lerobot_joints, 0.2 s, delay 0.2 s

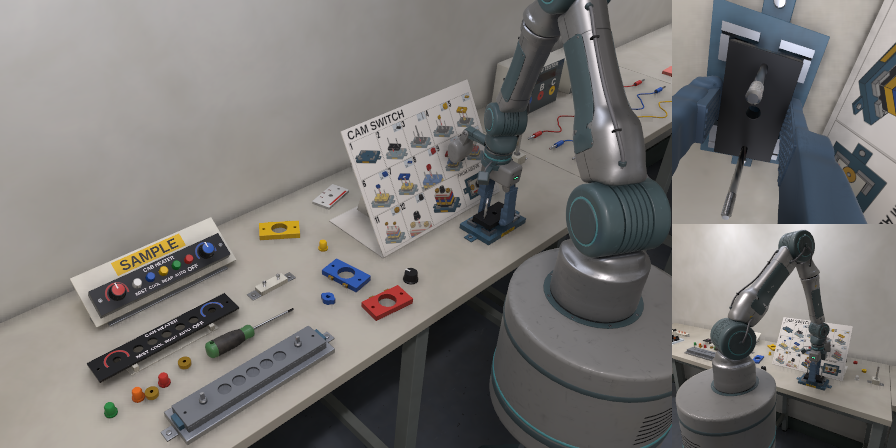R joints 18 35 126 5 16 58, 448 -130 35, 5 1 -100, 99 16 5, 51. Torso joints 169. Base. Camera -496 857 956, 69 -41 -59, -51 -86 0
{"j1.pos": 18.1, "j2.pos": 34.9, "j3.pos": 126.1, "j4.pos": 4.7, "j5.pos": 16.4, "j6.pos": 58.4, "grip.pos": 57, "t1.pos": 168.8, "forward.pos": 0.0, "left.pos": 0.0, "turn_left.pos": 0.0}

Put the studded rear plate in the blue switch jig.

{"j1.pos": 18.0, "j2.pos": 36.0, "j3.pos": 125.9, "j4.pos": 4.4, "j5.pos": 15.6, "j6.pos": 58.5, "grip.pos": 47, "t1.pos": 168.8, "forward.pos": 0.1, "left.pos": -0.1, "turn_left.pos": 0.0}
